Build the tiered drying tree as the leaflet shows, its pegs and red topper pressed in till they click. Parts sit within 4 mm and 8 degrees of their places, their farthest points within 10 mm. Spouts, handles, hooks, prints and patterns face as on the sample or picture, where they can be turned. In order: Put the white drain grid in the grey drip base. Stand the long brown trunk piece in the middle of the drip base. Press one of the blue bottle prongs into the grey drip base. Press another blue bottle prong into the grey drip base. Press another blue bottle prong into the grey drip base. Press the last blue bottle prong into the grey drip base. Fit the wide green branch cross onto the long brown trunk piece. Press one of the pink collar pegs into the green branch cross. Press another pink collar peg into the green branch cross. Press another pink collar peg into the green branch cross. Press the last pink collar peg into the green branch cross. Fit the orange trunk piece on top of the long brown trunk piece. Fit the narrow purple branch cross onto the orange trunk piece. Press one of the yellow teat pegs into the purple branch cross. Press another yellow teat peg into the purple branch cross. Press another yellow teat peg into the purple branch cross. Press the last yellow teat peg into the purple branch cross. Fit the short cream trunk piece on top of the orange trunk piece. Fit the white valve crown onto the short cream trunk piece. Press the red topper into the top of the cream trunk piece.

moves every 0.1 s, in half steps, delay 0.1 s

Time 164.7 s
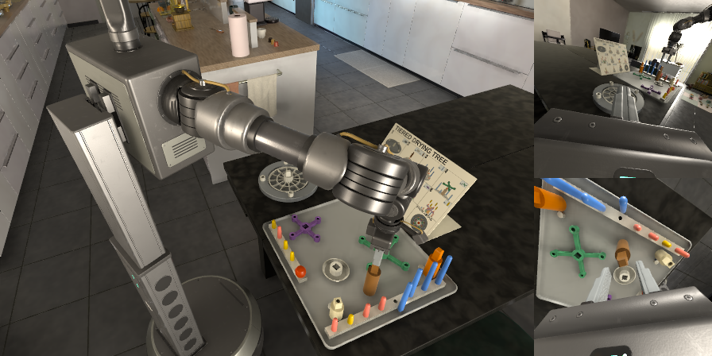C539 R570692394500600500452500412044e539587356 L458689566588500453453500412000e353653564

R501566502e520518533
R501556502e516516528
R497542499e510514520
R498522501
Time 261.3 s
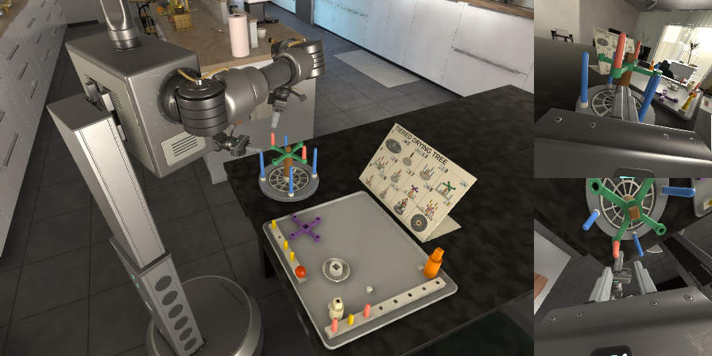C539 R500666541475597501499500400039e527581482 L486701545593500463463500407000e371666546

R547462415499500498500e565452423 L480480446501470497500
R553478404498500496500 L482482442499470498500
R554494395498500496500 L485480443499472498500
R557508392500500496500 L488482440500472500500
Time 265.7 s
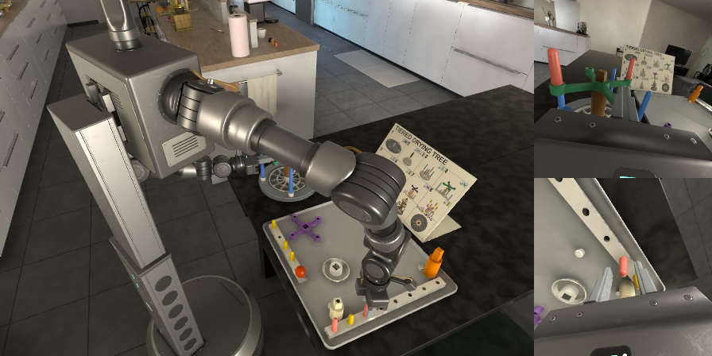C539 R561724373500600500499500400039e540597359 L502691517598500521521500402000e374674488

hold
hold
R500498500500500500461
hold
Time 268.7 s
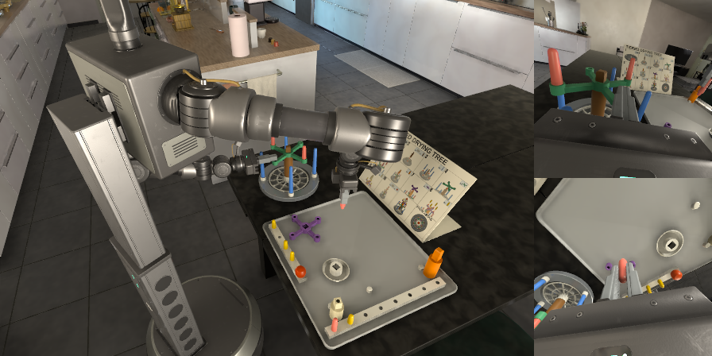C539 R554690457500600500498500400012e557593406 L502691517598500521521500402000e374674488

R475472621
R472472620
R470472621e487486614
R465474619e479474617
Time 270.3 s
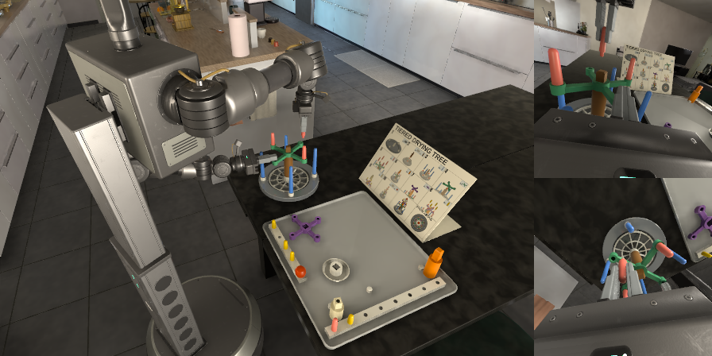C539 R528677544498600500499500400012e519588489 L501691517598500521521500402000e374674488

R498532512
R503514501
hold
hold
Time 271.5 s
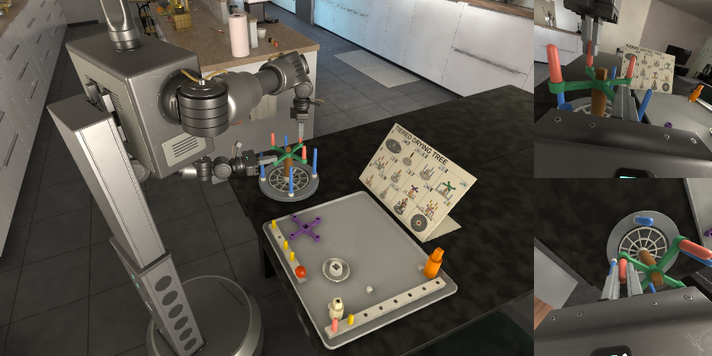C539 R528687548498600500499500400012e511595493 L502692517598500521521500402000e374674488

R500524500 L500514500499500507500
R500528500 L500518500499500507500
R500532500500500500500 L498524501498500510500
R499536503 L499528503496500512500
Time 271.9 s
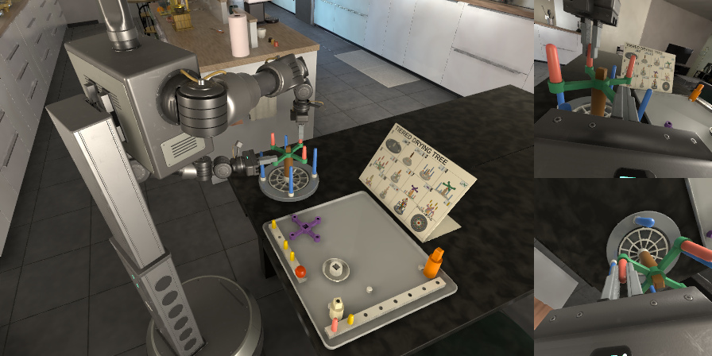C539 R528689547498600500498500400012e509598494 L502692517598501521521500402000e375674488

R499540503 L497532503497500514500
R499542503
R499540503
R501530502 L500524504498502505500
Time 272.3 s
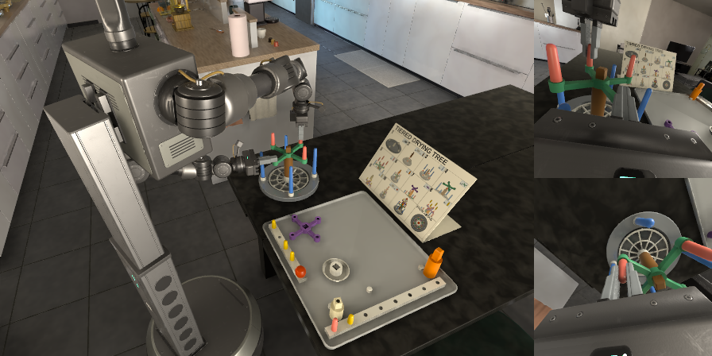C539 R528689547499600500498500400013e507599494 L502692516598503521521501402000e375673488

R500518500 L500516504498502501500
R501510502 L500510504499502498500
R500504500499502503500 L500506504
R500502500 L500504504500500500500
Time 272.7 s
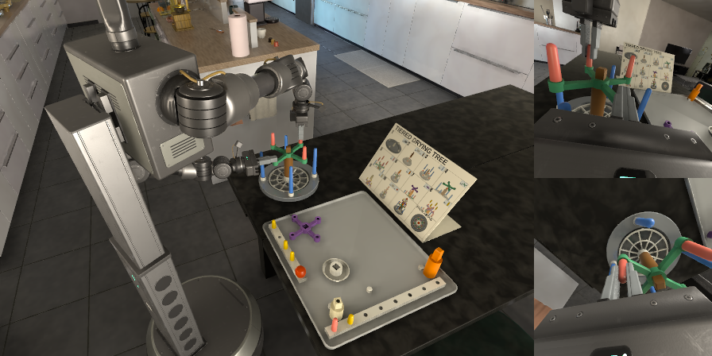C539 R528689547499600500498500400013e510597493 L502692516598500520520500402000e375674489

hold
R498502501501500502500
hold
hold
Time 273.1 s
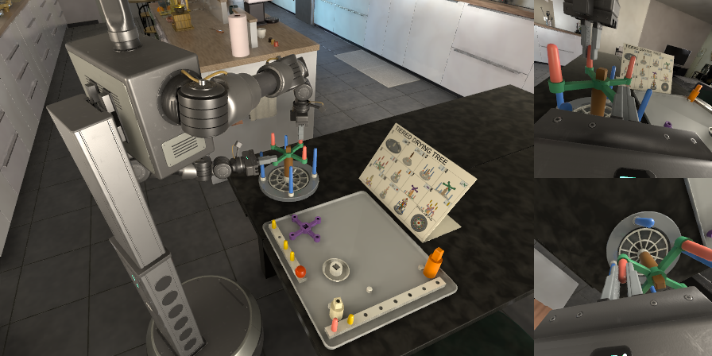C539 R528689547499600500498500400013e510597493 L502692517598500520520500402000e374674489

hold
R500500500 L498498501
R500500500501500502526 L498492501500500500500
R500498500
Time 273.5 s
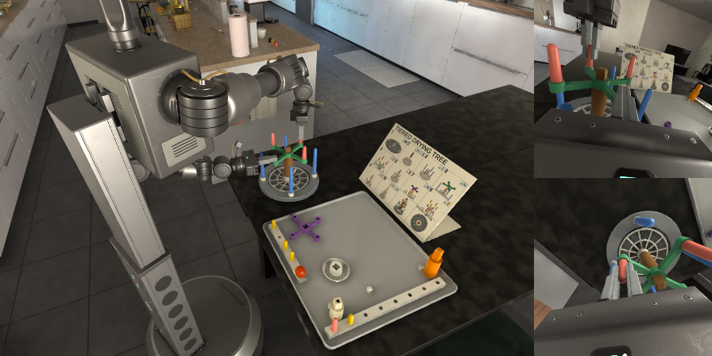C539 R528689547498600500498500400015e511597493 L501692517598500520520500402000e374674489

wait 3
L500500500
hold
hold
R500478500 L481500495
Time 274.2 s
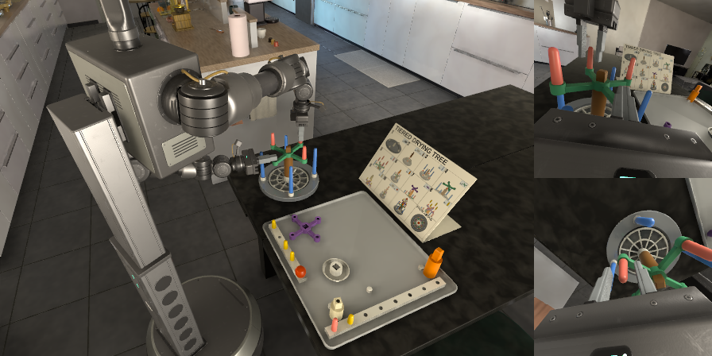C539 R528689547498600500498500400039e511596492 L502691517598500520520500402000e374674489

R499452498 L459502491
R501418491 L438510487
R499398481500498500500 L433518485
R502390464500496500500e570404454 L440536486
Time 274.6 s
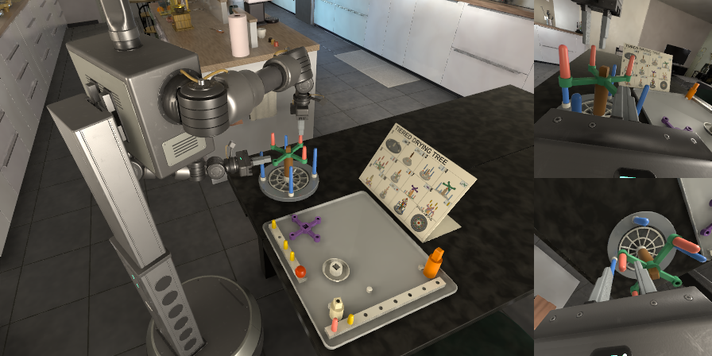C539 R528676546498600500498500400039e519587489 L492693515598500520520500402000e365673487

R503396451499494503500e566398446 L456550488
R506412430500492504500e569408432 L490554496
R504426416498492505500e570422419 L523546503500498500500
R504446396498490505500e570432408 L555530512
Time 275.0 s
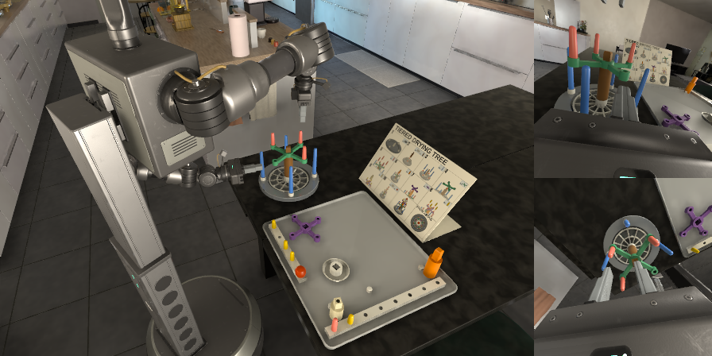C539 R528658535497600501503501400039e532569476 L488702514598500520520500402000e364673488

R506462385498488505500e567444401 L568516513
R507478376499486507500e565460395 L566506514
R505490372499486507500e562480390 L554502510
R505502372498486505500 L531500507
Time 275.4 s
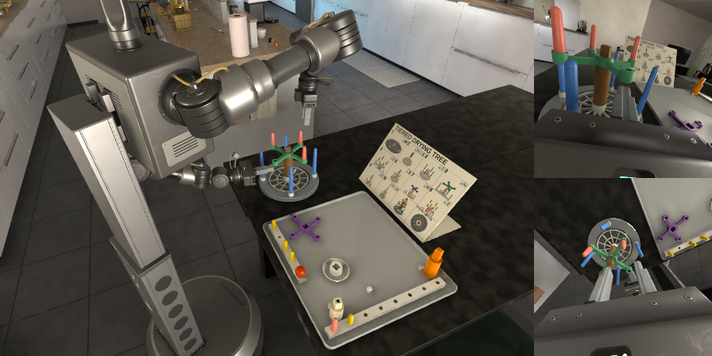C539 R529653513494600500511501401039e545561457 L500704516598500521521500402000e376674490

R505510372498486505500
R503518373498486505500
R504522375498486505500
R504524375498486505500 L500500500
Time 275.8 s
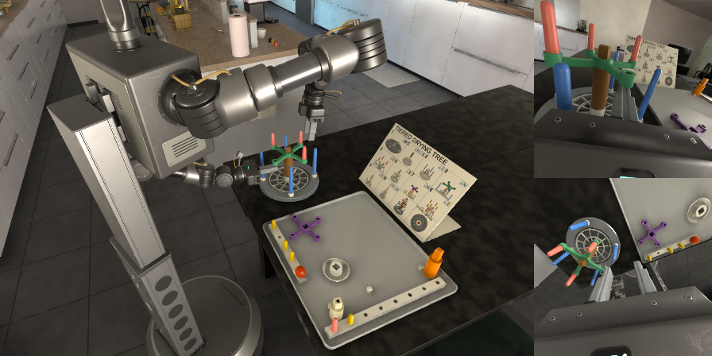C539 R530655492491600499518500402039e551562441 L502704517598500521521500402000e378674491

R505526377498486505500
R507530376498486505500e516514394
R506532378498486505500e511518396
R506532378498488505500e506524389
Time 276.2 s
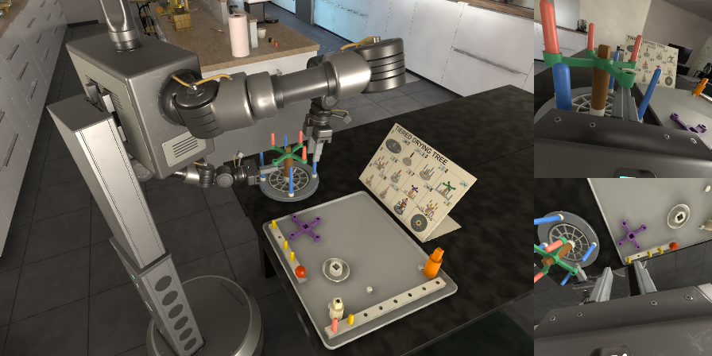C539 R531660469489599497527500404039e556565421 L502704517598500521521500402000e378674491

R504534379498488505500e500542385
R506540378497488503500e495542383
R505542381497486503500
R505544383497486503500
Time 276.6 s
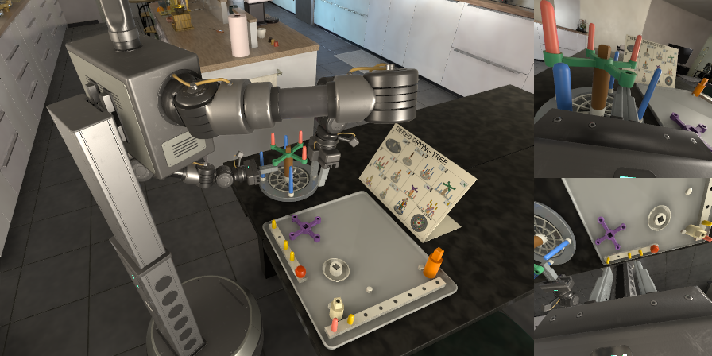C539 R532668443486599495536500407039e556573394 L502704517598500521521500402000e378674491

R505546383497486503500
R506546385497488503500
R504548386497488503500
R504552386497488503500
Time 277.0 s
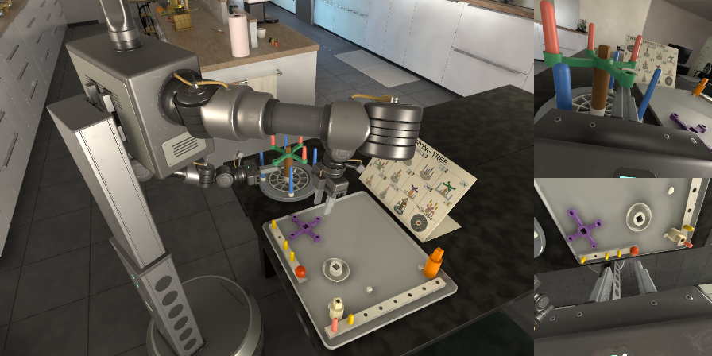C539 R533675424484598492543500410039e552578379 L502704517598500521521500402000e378674491

R505554387497488503500
R505554387497488503500
R505556387497488503500
R505556387497488503500
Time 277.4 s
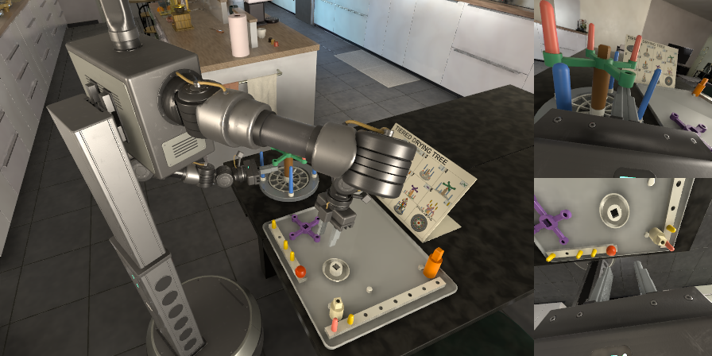C539 R534686402482598489550500414039e543583362 L502704517598500521521500402000e378674491

R505556387499488503500
R507556387499486503500
R506554389499486503500
R507556391497488503500
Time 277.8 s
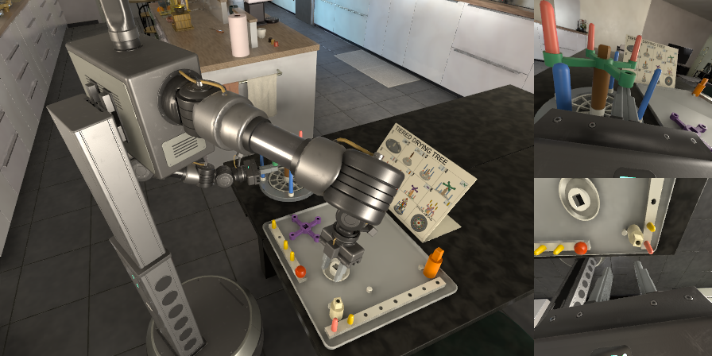C539 R535696381481597487557500418039e535586350 L502704517598500521521500402000e378674491

R506556400496490502500
R503552425498492501500
R502542454498494501500
R502526480
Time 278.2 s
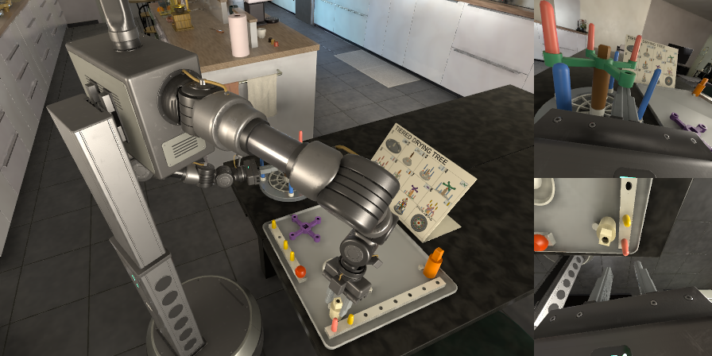C539 R536708363480597484563500422039e532587348 L502704517598500521521500402000e378674491

hold
hold
hold
hold
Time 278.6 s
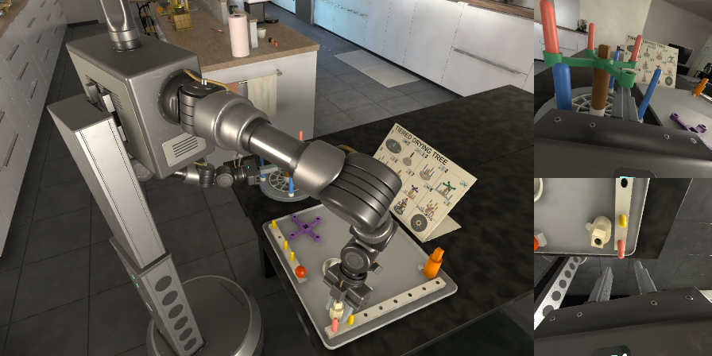C539 R536709362480597483563500422039e533588349 L502704517598500521521500402000e378674491

hold
R501522502
R499544503
R499564503e528536542
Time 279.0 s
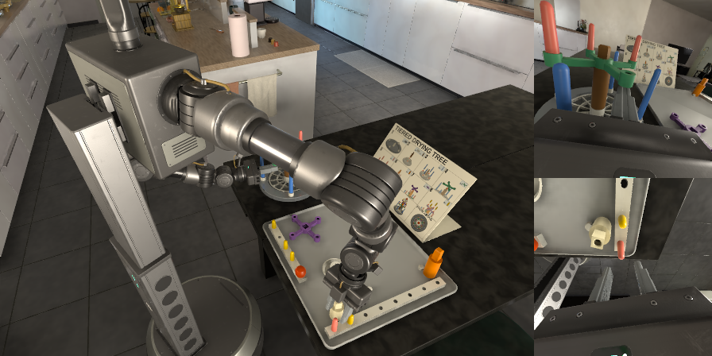C539 R536711362480597484563500422039e534588350 L502704517598500521521500402000e378674491

R501564502
R498556501
R498540501
R498522501
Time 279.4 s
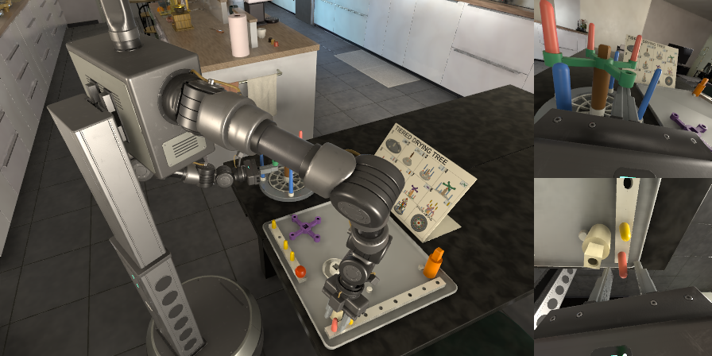C539 R536723363480596483563500422039e539595358 L502704517598500521521500402000e378674491

hold
hold
R499498498502500499461
hold
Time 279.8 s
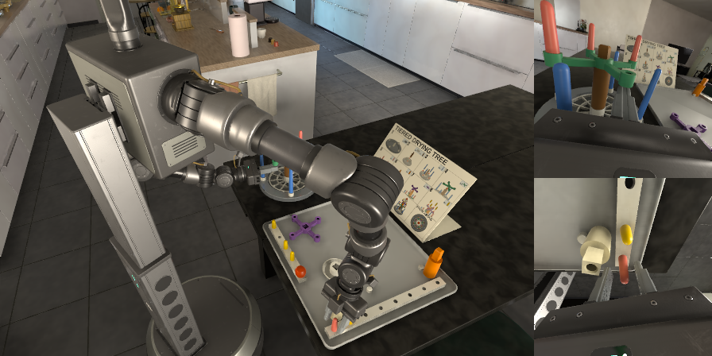C539 R536725363480597484563500422039e540597360 L502704517598500521521500402000e378674491

hold
hold
hold
R501500502
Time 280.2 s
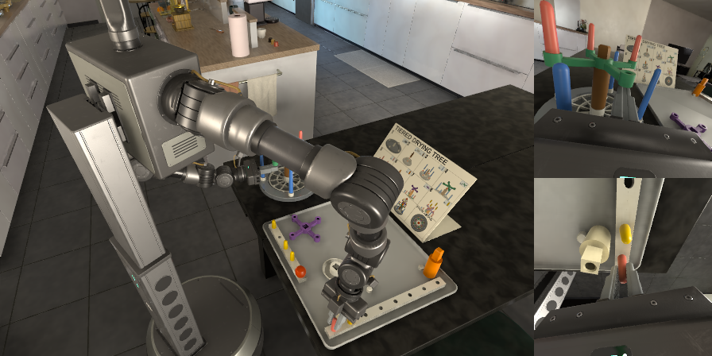C539 R536724362480597484563500422012e540597359 L502704517598500521521500402000e378674491

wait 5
R501500502
hold
hold
R499476503e486486478
R496452506e478472462
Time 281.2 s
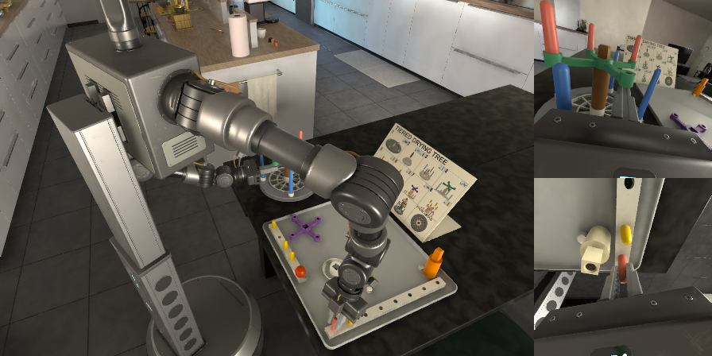C539 R536724362480597484563500422012e540597359 L502704517598500521521500402000e378674491

R486426523
R472420546500502500500
R456424572
R446438590498504501500
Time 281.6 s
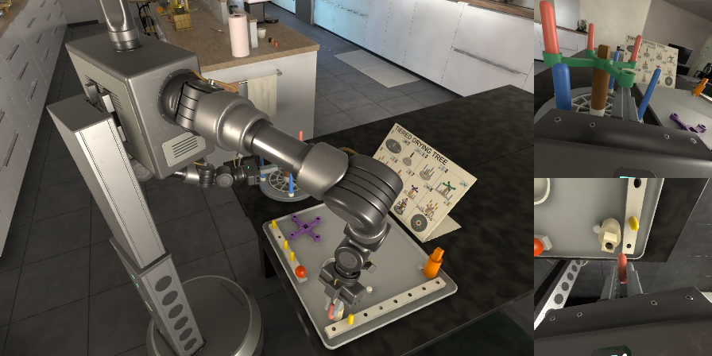C539 R533711368481597484563500422012e535591352 L502704517598500521521500402000e378674491

R438452602
R436460607499504503500
R432468608501504502500
R433472610
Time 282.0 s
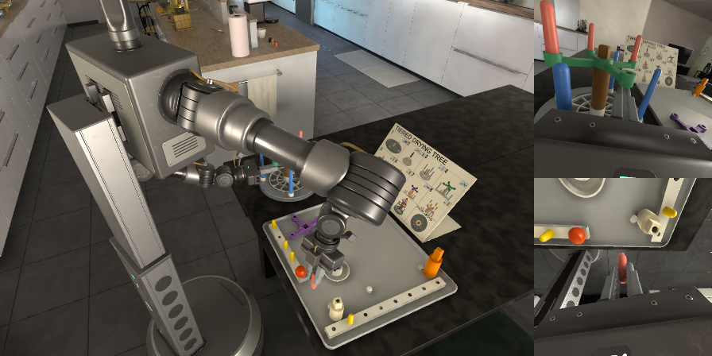C539 R522702387480597484561500421012e537590354 L502704517598500521521500402000e378674491

R433476610500504500500e552534593
R438478612498504501500
R442478615498504501500
R445478618501504502500
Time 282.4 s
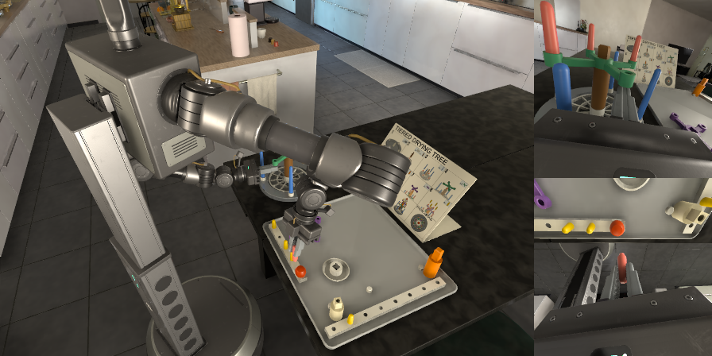C539 R510698407480597485559500419012e546596370 L502704517598500521521500402000e378674491

R450476620501506502500e542518652
R455476621
R464476621500504500500
R467476624498504501500
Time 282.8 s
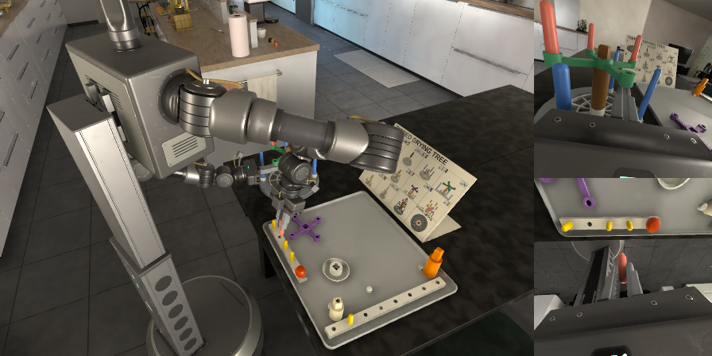C539 R501693430479597485557500418012e554601398 L502704517598500521521500402000e378674491

R476476625500504500500
R481476627500504500500
R486476627501504502500
R492478627501504502500e481476610
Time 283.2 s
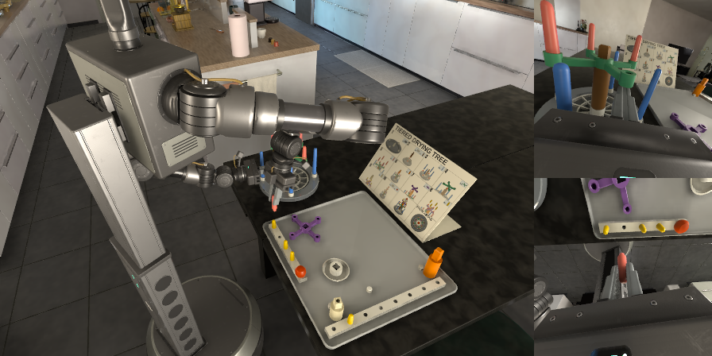C539 R496688457478596485554500416012e554600430 L502704517598500521521500402000e378674491

R498478626500504500500
R504476628500506500500
R506476628e469468593
R508476629502504499500e466464590
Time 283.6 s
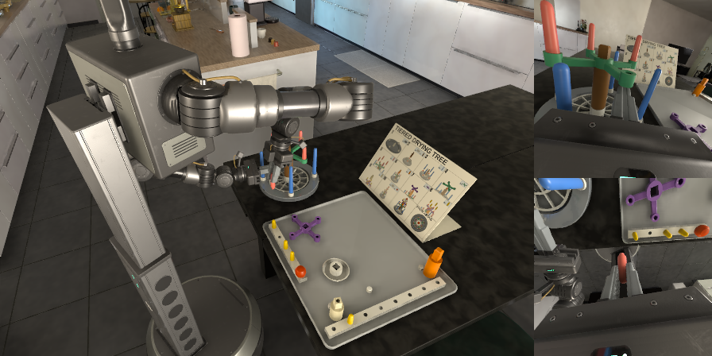C539 R496685478477596485552499415012e551596444 L502704517598500521521500402000e378674491

R508478629502504499500e461470588
R507478625e457464583
R508480622500504500500e449460586
R508486612500504500500e448468582
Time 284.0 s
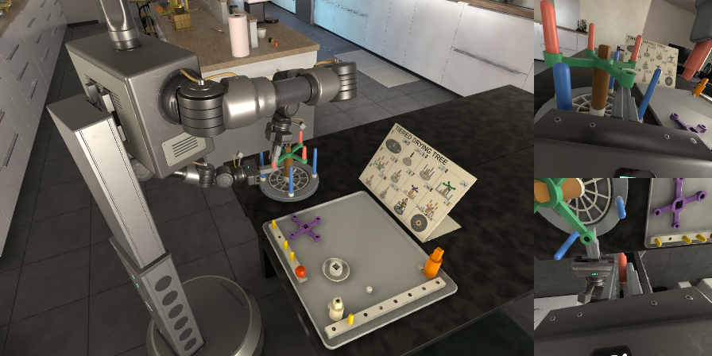C539 R498680504477596486550500413012e541588465 L502704517598500521521500402000e378674491

R507500584e456488562
R504512552502502499500
R503514523
hold
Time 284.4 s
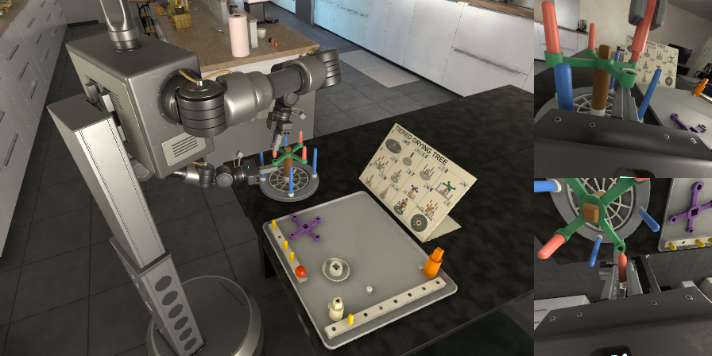C539 R499681516476596486549500413012e535586473 L502704517598500521521500402000e378674491

hold
hold
hold
R499508498 L500496500
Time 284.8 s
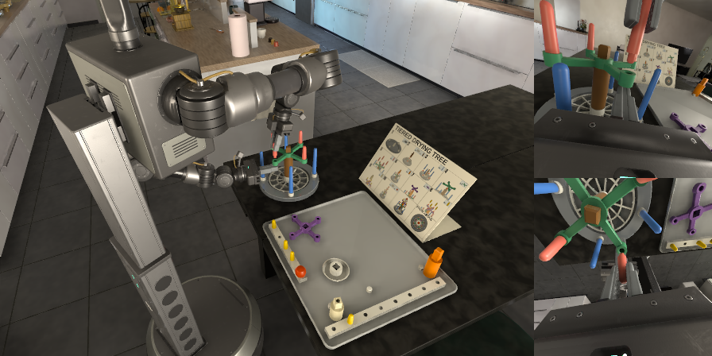C539 R499681517477596487549500413012e535587474 L502704517598500521521500402000e378674491

R499516498501500497500 L500492500
R499522498 L499492498
R499522498 L499492498
R500522500 L499494498
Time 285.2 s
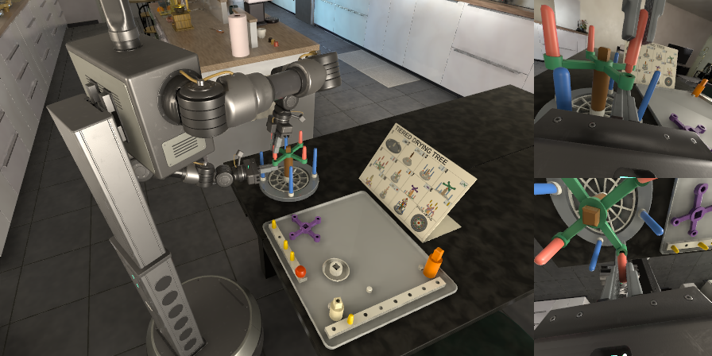C539 R499685516478597487548500413012e534589474 L502702517598500521521500402000e377674490

R500520500 L500494500
R498518501 L500494500501500497500
R500520500 L500490500500500496500
R500524500 L502486499501500493500
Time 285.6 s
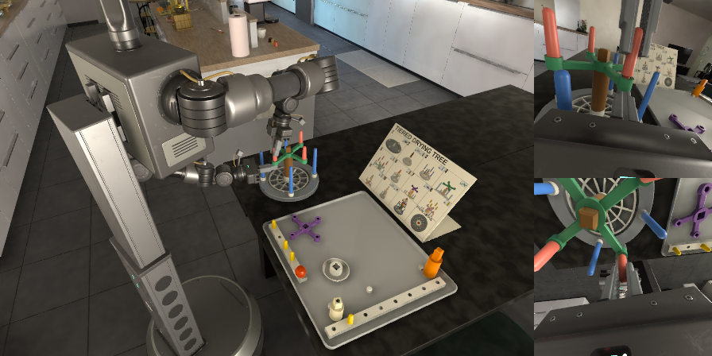C539 R499687516478597487548500413012e534591475 L502702517598500521521500402000e377674490

R500528500502500499500 L502484499501500493500
R500534500 L502478499502502490500
R502538499501500497500 L502472499
R503538501
